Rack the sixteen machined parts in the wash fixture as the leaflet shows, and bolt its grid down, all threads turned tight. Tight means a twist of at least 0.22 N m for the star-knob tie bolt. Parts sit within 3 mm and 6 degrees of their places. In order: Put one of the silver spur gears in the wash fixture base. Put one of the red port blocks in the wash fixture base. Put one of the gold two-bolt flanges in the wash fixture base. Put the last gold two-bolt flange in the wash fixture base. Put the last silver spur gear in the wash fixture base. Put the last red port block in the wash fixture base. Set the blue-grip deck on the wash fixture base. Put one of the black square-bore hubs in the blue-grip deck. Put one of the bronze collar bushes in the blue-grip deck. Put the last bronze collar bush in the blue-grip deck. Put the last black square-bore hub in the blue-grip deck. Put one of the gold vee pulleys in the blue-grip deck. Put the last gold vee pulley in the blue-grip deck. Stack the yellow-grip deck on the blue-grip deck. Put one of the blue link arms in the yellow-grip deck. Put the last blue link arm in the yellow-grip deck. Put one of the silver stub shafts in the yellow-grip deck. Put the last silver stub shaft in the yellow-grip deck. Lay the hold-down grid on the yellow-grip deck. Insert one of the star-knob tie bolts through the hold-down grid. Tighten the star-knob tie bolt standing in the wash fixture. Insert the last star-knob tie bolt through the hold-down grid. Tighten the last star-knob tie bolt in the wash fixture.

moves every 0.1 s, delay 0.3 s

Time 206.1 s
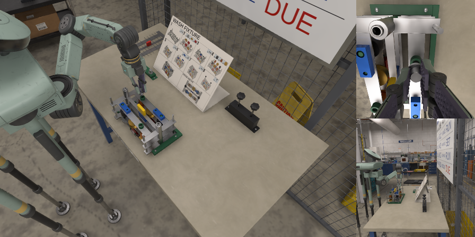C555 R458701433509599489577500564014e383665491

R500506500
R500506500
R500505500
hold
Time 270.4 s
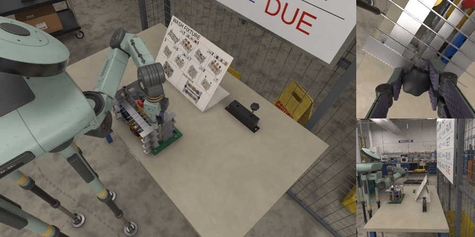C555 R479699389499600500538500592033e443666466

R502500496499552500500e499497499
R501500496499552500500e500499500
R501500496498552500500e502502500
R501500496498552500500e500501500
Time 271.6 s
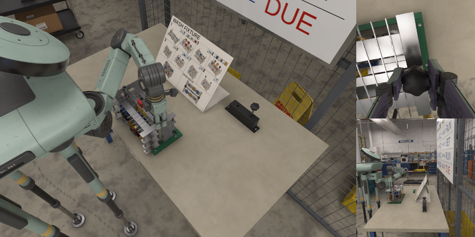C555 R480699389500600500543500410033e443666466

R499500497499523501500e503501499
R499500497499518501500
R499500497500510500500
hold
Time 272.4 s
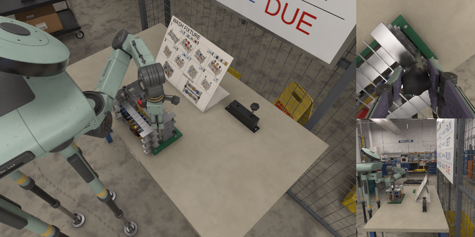C555 R480699388501600501498501400033e445667466

R499500498500511500500
R499500498500508500500
hold
hold
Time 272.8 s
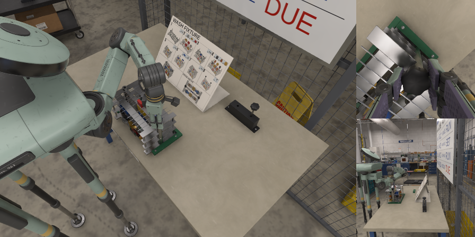C555 R480699388500600500487500401033e442665466

R500500500500500500500
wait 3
R500500500500500500520
hold
hold
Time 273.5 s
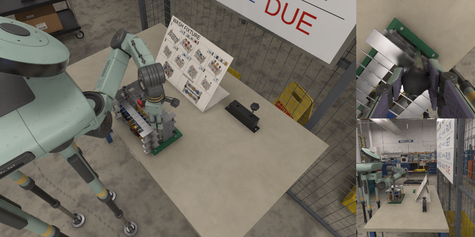C555 R480699388500600500483500402033e443666466

hold
hold
hold
R500495499
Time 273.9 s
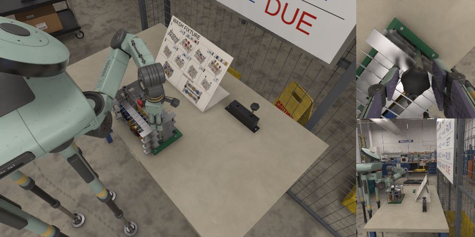C555 R480699388500600500482500402051e443666466

R499483498500501500500
R504475501500498500500
R518477508500490501500e499486495
R532483514500481501500e496484495
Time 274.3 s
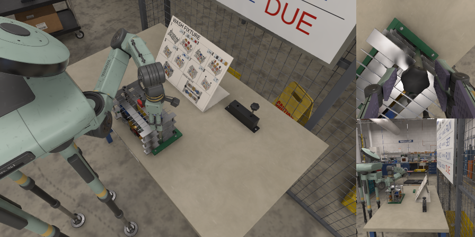C555 R480697388500600500482500402054e444666466

R540491518500473500500e495483494
R539496518500470499500e497485494
R533499516500476499500e499489495
R524501512500484499500e501493496
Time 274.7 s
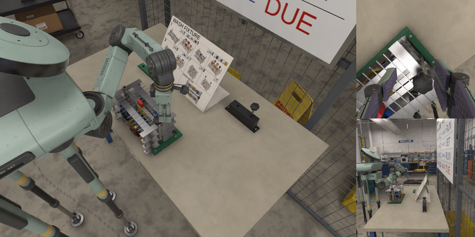C555 R490688392499600500503500400053e444660463

R511501505
R503500501
hold
hold
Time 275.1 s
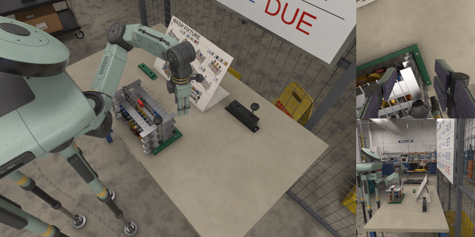C555 R503688398499600499533500406053e443655461

B500498500
B500492500
B500483500
B500475500
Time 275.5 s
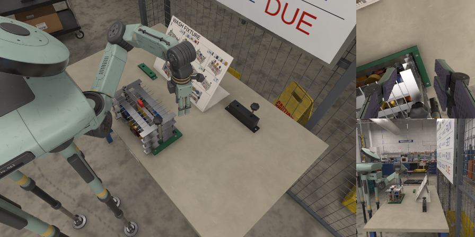C555 R503688398500600500533500406053e444655461

B500469500
B499468501
B499471501
B500478500
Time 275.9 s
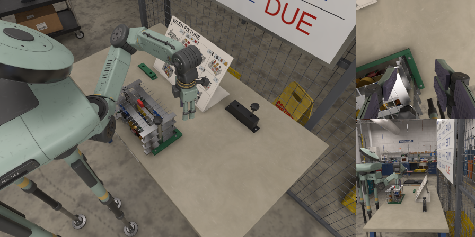C555 R508688392500600500533499406053e448655456

B500486500
hold
hold
hold
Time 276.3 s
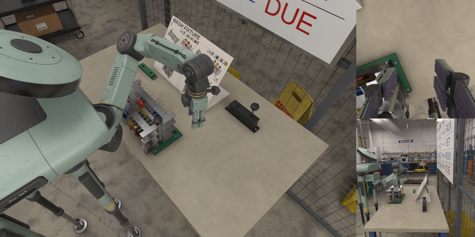C555 R516688383500600500533500406053e456655446

hold
hold
hold
R513501507500494500500
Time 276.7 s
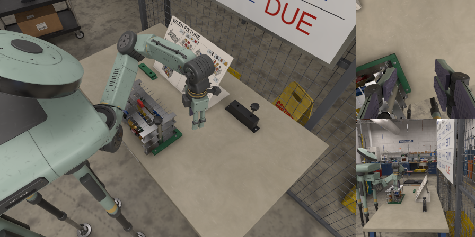C555 R516688383500600500533500406053e456655445

R529503513500486500500
R542504518500477500500e512490490
R550504523500468500500e520496490
R552504525501463500500e528505491
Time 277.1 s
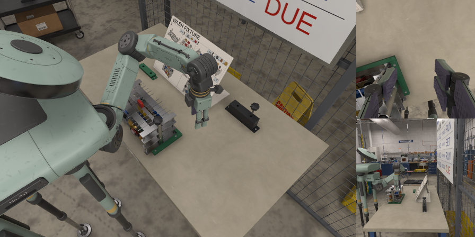C555 R520688385500600500540500408053e457655445

R553506525501461500500e527501487
R552505524501460499500e525496484
R552504524501459499500e528496481
R552505524501460499500e530498479
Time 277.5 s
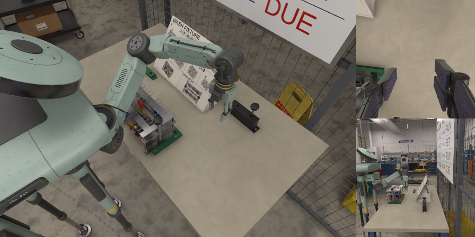C555 R541690395499600499578501438053e466654441

R554506525501460499500e533503476
R553506524501464498500e536506473
R549508522501470498500
R535512516501480499500
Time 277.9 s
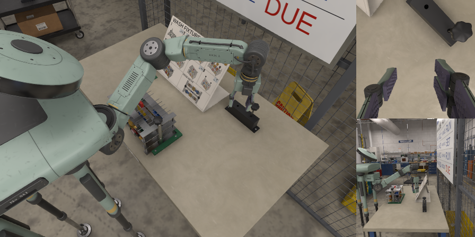C555 R564692405498600499600502494053e479653432

R521516509501488499500
R510511504
R503504502501498499500
hold
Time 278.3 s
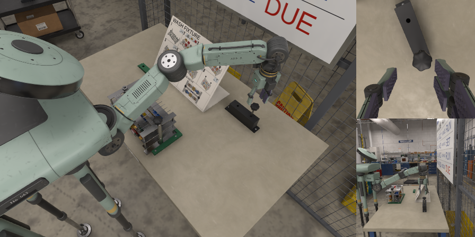C555 R582697413499600499595501532053e495658421

hold
R500512501500511500500
R499525503500519500500e495509512
R499529503500513500500e494509512
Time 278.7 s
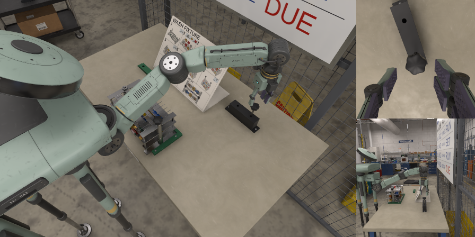C555 R584698414500600500593500536053e496660420

R499525501
R500515499
hold
hold
